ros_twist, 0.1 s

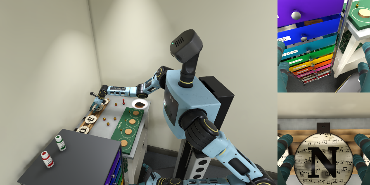R 583 -506 62, 46 -20 -87, -39 -92 0, 92, tips 19 -54 131, 19 54 131, -19 55 131, -19 -55 131. L 296 179 112, 63 -58 -52, -68 -74 -1, 112, tips 19 66 131, 19 -66 131, -19 -66 131, -19 66 131. Base. Camera 362 591 939, -12 -81 -57, -99 14 0

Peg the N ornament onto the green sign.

right_twist: {linear: {x: -0.086, y: 0.148, z: 0.021}, angular: {x: 0.00, y: 0.00, z: 0.00}}
right_gripper: {position: 0.092}
right_thumb: {thumb_x: 0.000, thumb_y: 0.000, thumb_z: 0.000}
right_index: {index_x: 0.000, index_y: 0.000, index_z: 0.000}
right_middle: {middle_x: 0.000, middle_y: 0.000, middle_z: 0.000}
right_ring: {ring_x: 0.000, ring_y: 0.011, ring_z: 0.004}
left_twist: {linear: {x: 0.000, y: 0.000, z: 0.000}, angular: {x: 0.00, y: 0.00, z: 0.00}}
left_gripper: {position: 0.112}
left_thumb: {thumb_x: 0.000, thumb_y: 0.000, thumb_z: 0.000}
left_index: {index_x: 0.000, index_y: 0.000, index_z: 0.000}
left_middle: {middle_x: 0.000, middle_y: 0.000, middle_z: 0.000}
left_ring: {ring_x: 0.000, ring_y: 0.000, ring_z: 0.000}
cmd_vel: {linear: {x: 0.000, y: 0.000}, angular: {z: 0.00}}
